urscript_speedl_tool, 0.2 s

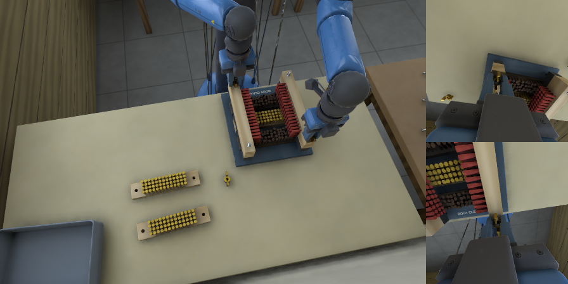R 60 665 493, 0 100 0, -98 0 -20, 18. L 277 664 302, 0 100 0, -98 0 -19, 18. Base. Camera 789, -1 92 39, 100 1 0

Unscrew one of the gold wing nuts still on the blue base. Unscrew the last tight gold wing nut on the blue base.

speedl(in_tool([0.000, 0.000, 0.000, 0.00, 0.00, -0.01]), a=5) # right
rq_move(130) # right
speedl(in_tool([0.000, 0.000, 0.000, 0.00, 0.00, -0.01]), a=5) # left
rq_move(130) # left
set_base([0.000, 0.000, 0.00])
